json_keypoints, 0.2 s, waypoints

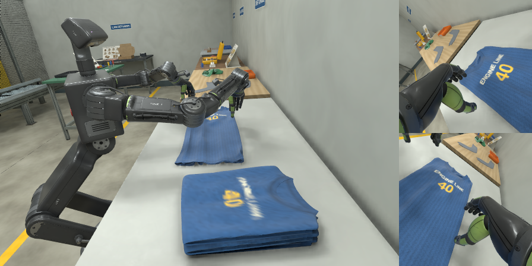R 629 -134 106, -7 5 -100, 51 86 1, 75, tips 15 2 125, 21 91 125, 4 91 125, -12 92 122, -27 90 109. L 504 129 137, 9 0 -100, -84 -54 -8, 75, tips 15 -2 124, 21 -91 125, 4 -92 125, -13 -93 122, -27 -92 108. Base. Camera 34 -1072 503, 36 84 -41, 90 -43 -8
{"right": {"points": [636.5, -140.1, 225.8, 604.3, -175.1, 105.8, 652.9, -93.8, 106.5], "thumb": [14.8, 1.7, 124.6], "index": [21.4, 91.4, 125.3], "middle": [3.6, 91.5, 125.3], "ring": [-12.2, 92.3, 121.8], "little": [-26.8, 90.0, 108.8]}, "left": {"points": [492.8, 129.0, 256.9, 464.0, 103.6, 133.8, 543.2, 154.7, 141.0], "thumb": [14.5, -2.3, 124.1], "index": [21.3, -91.4, 125.0], "middle": [3.7, -92.3, 124.9], "ring": [-12.5, -92.8, 121.8], "little": [-27.1, -92.3, 108.0]}, "base": [0.0, 0.0, 0.000]}

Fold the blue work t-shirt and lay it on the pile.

{"right": {"points": [638.6, -139.2, 220.5, 606.6, -174.4, 100.6, 654.6, -92.6, 101.2], "thumb": [14.8, 1.5, 124.6], "index": [21.4, 91.6, 125.3], "middle": [3.6, 91.6, 125.3], "ring": [-12.1, 91.8, 121.8], "little": [-27.6, 93.7, 107.2]}, "left": {"points": [479.7, 101.4, 251.9, 452.8, 71.0, 129.4, 527.0, 129.8, 135.2], "thumb": [14.6, -2.2, 124.0], "index": [21.3, -91.6, 125.0], "middle": [3.7, -92.5, 124.9], "ring": [-12.5, -92.9, 121.8], "little": [-27.2, -93.3, 107.8]}, "base": [0.0, 0.1, 0.000]}
